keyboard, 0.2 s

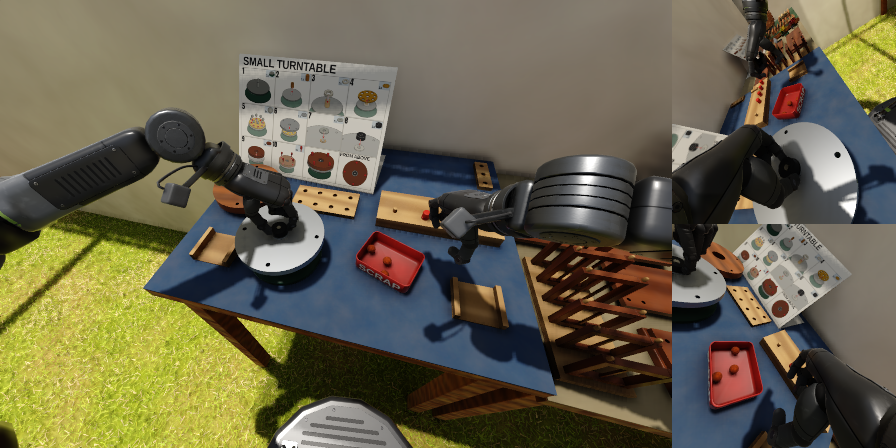R 187 361 268, 0 100 1, -20 -1 98, 29, tips 16 17 107, 16 77 107, 6 44 74, -10 40 66, -22 39 60. L -122 374 316, 0 100 0, -100 0 -8, 11, tips 22 -31 123, 15 -69 124, 6 -45 63, -10 -42 56, -22 -42 51. Base. Head 6 40. Camera 465, -1 76 65, 100 1 0

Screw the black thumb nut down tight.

L> d1 e7 x11 thumb -1 0 0 index 0 1 -1 ring 0 -1 -1
